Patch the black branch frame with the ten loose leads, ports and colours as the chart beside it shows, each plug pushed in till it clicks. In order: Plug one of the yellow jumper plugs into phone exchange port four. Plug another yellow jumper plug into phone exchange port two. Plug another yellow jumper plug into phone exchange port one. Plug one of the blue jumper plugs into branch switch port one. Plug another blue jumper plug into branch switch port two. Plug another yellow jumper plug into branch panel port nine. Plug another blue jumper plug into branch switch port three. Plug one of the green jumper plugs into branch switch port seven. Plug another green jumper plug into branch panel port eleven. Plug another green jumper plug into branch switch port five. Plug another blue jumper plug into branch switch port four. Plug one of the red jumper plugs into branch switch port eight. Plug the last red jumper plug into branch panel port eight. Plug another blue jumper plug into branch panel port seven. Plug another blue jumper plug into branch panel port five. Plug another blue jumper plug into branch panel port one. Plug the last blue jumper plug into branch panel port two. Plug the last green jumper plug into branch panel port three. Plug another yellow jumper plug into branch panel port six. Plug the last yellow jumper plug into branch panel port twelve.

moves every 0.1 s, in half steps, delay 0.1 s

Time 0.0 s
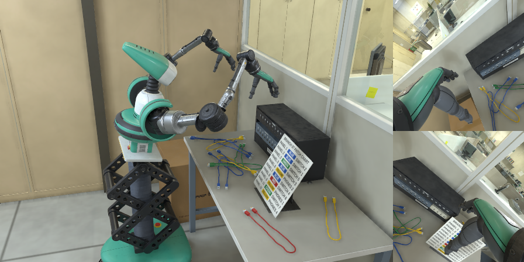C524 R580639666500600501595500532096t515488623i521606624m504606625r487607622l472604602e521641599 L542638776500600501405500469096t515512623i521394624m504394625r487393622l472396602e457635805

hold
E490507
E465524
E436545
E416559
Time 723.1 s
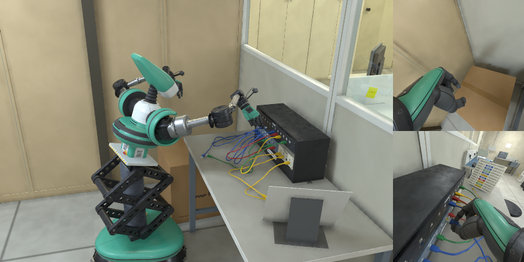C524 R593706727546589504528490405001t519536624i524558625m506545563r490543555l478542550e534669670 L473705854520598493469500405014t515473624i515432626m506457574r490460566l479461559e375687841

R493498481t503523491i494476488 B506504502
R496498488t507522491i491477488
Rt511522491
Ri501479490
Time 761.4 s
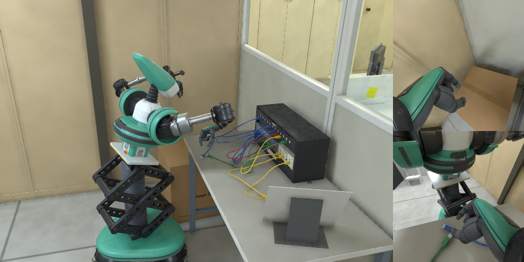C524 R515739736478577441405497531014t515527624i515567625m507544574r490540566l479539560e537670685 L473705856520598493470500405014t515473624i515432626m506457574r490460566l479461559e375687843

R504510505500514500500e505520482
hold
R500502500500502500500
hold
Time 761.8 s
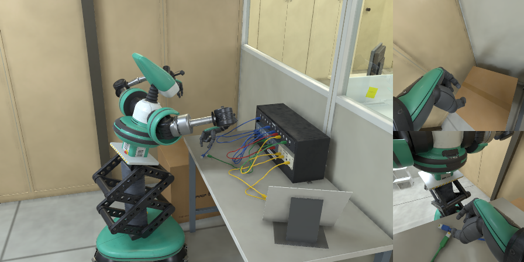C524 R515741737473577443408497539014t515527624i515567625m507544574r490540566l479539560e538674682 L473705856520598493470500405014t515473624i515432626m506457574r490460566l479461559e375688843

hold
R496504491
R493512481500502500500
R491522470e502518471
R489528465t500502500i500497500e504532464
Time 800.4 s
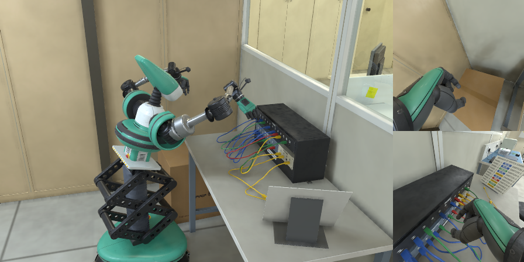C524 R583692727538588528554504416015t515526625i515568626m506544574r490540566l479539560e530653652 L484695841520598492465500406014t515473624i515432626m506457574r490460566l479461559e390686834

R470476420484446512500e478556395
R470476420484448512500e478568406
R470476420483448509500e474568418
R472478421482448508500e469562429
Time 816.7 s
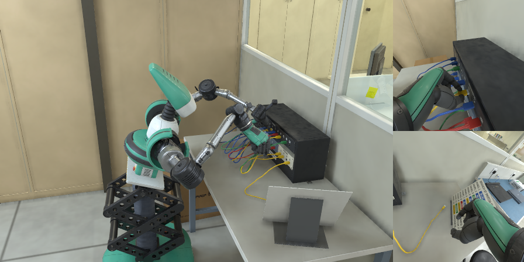C524 R572682601511598518585500448015t515526625i515568626m506544574r490540566l479539560e497678549 L602707720552583519531502405001t514465624i516443626m507455563r490457556l478458551e519657738

L528506504494490497500t507470487i507532483
L526506502494492497500
L526506502496494497500t507471487
L526508504496496497500
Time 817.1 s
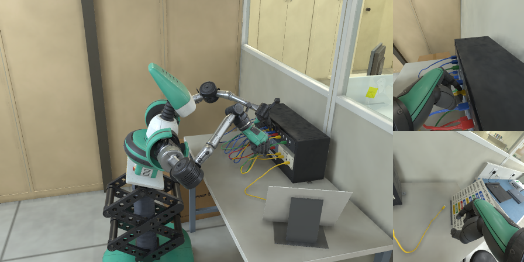C524 R571681601511598518585500448015t515526625i515568626m506544574r490540566l479539560e497678549 L604706720552583519538498407000t510463623i516441626m507455563r490457556l478458551e521660735

hold
hold
hold
L508510499t506486495i503519493
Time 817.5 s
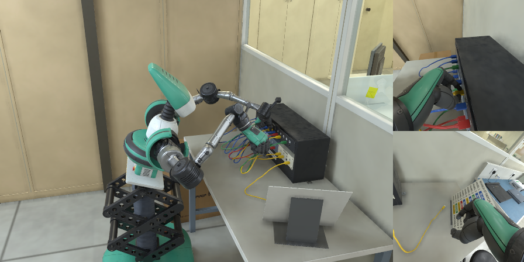C524 R571681601511598518585500448015t515526625i515568626m506544574r490540566l479539560e497678549 L605706720552583519540496408000t506461622i515440626m507455563r490457556l478458551e522661734

L500510498t501500500i500501500
Lt500501500i500499500
L502508498t500502500i500499500
Lt500502500i500499499
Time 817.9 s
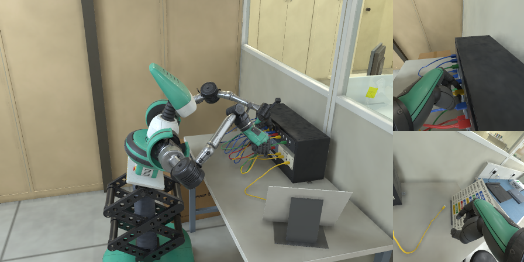C524 R572682601511598517585500448015t515526625i515568626m506544574r490540566l479539560e497678549 L605707720552583519540496408001t507463622i515438627m507455563r490457556l478458551e521660735

Lt500503500i500499499
Lt503508501i500496499m500500503r500502503l501501503
Lt506511502m500501504r500501503
Lt508511503i500499500m500501508r500502506l501502506
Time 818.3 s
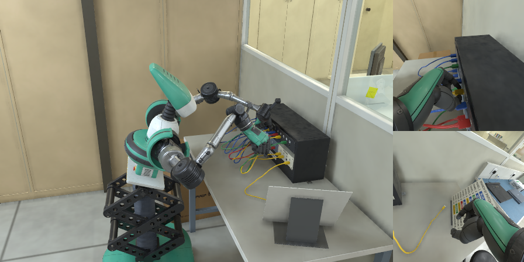C524 R572682601511598517585500448015t515526625i515568626m506544574r490540566l479539560e497678549 L605708720553583519539496408004t509465622i515435626m507456564r490458558l478459552e521660735

Lt508513503i500499500r500500504l500501504
Lt505512502r500500503l500500503
Lt504512502m500500502r500500502l500500502
Lt503513502i499499500m499500502r500500502
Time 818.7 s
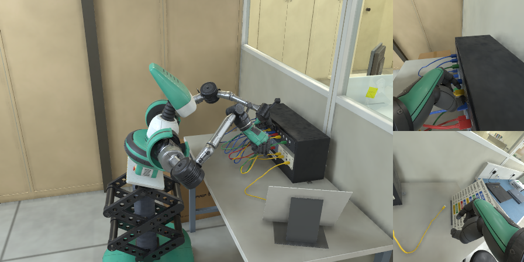C524 R572682601511598517585500448015t515526625i515568626m506544574r490540566l479539560e497678549 L605707720553583519539496408009t516470623i516435625m507457571r490458562l478460557e521660735

Lt503513502m499500502r500500502
Lm500500502r500500502l501500501
Lt502514502i499498500l501500501
R504506499500504498500 L501496496r500501501
R508512499502512498500 L497488493t502515502
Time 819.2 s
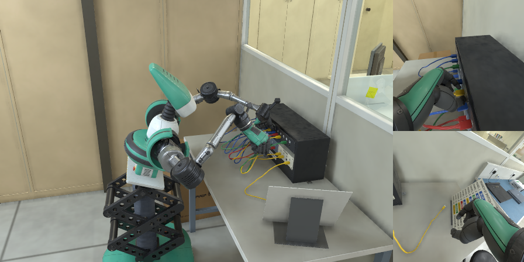C524 R572682601511598517585500448015t515526625i515568626m506544574r490540566l479539560e497678549 L605707721552583519539496408010t516471624i515435625m507457574r490459565l479461559e521660735

R516526498505524497500 L487476494500502500500r500501501
R525538498507534493500 L474464496500506502500t500513501
R529550498508546489500 L460456510499514504500t498510501i500501500
R532558501508554487500 L448454533499522508500t497496499i500499500
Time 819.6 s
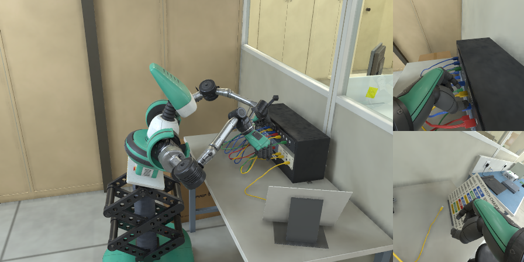C524 R577688600518597519574499432015t515526625i515568626m506544574r490540566l479539560e498678549 L601702719552584517536496407024t518484625i515433625m507457574r490460566l479461559e519657737

R536562503508558485500 L438458559498536512500t497490499
R538564504507560483500 L431464578500546516500t498490499i500499500
R538564504505560483500e548484530 L424470589501554518500t499494499
R540564504505560483500 L419472593501556520500
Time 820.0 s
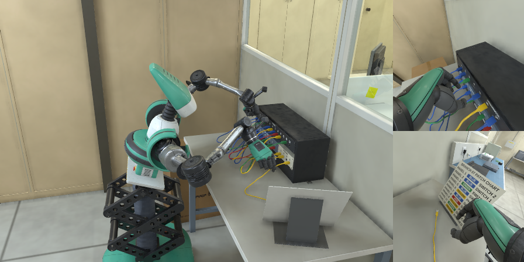C524 R585701601535593513540498408015t515526625i515568626m506544574r490540566l479539560e504677552 L588694732547588503510498401016t515476625i515433625m507457574r490460566l479461559e507649757

R540562502503562482500 L415470594503556521500
R540564504501562482500 L413470594505556519500e390558612
R540564504499560482500 L411470593509556518500e396582599
R540566506497560483500e568484571 L408472595509554518500e400596582
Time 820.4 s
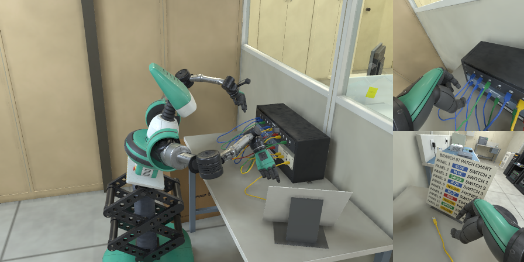C524 R594714601548588496497497400015t515526625i515568626m506544574r490540566l479539560e517675561 L570688750533594489470499405014t515474624i515433625m507457574r490460566l479461559e484655783

R542564504495560483500e568480585 L412472588510550516500e412590557
R544560505493560483500e567496589 L421474579510542514500e425572537
R542562500492554485500 L440480560508532511500e444550522
R541562496492548487500 L462488537505522509500e468532511
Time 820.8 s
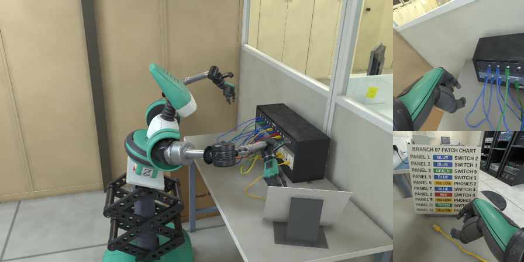C524 R603728601551581471455496411015t515526625i515568626m506544574r490540566l479539560e531673578 L552683768520597486440501420014t515474624i515433625m507457574r490460566l479461559e465673796

R536556491495536491500 L481494519503512505500
R532548489497524493500
R522534489499512496500
R514522490 L498498498
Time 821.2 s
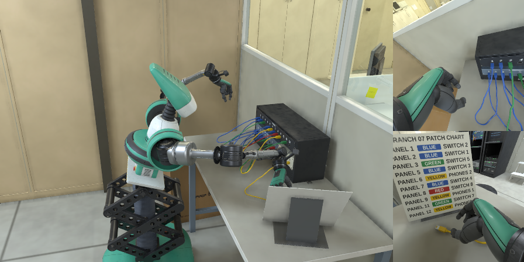C524 R610739599546577456435496424015t515526625i515568626m506544574r490540566l479539560e540681591 L548682771516598487434500425014t515474624i515433625m507457574r490460566l479461559e460677798

R505510493
hold
hold
R509504495
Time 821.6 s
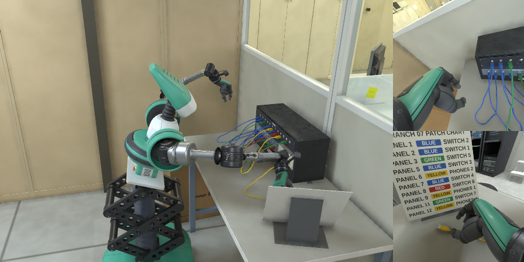C524 R611741598547577456434496425015t515526625i515568626m506544574r490540566l479539560e541683593 L548682771516598487434500425014t515474624i515433625m507457574r490460566l479461559e460677798

R518510489
R529520482
R534528479t500503500i500497500
R529532480t500505500i500495500
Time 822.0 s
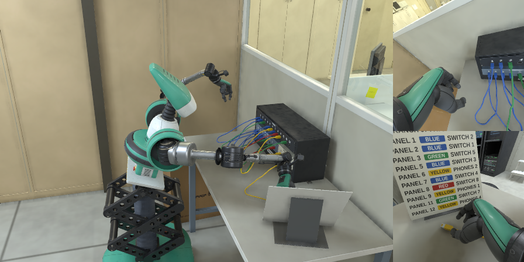C524 R616744595547577456434496425015t515526625i515568626m506544574r490540566l479539560e542685594 L548682771516598487434500425014t515474624i515433625m507457574r490460566l479461559e460677798

R520532487t500505500i500495500
R511524492t500505500i500494500
R507518495t499505500i500494500
R502510498t499505500i500494500
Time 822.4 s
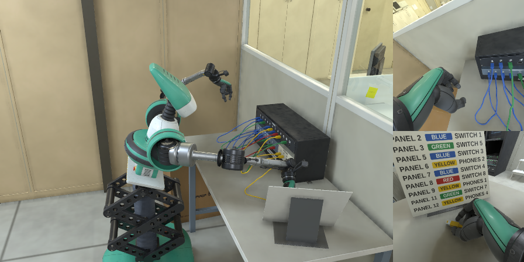C524 R620750593547577456434496425006t516532625i516561626m506544574r490540566l479539560e543689598 L548682771516598487434500425014t515474624i515433625m507457574r490460566l479461559e460677798

R500506500t500505500
R500504500t501508498i502491497r500500499l500500499
Rt501516494i503482493m500500497r500500497l500500497
R500506498t502523490i505475488l501500497
Rm500500497r500500497
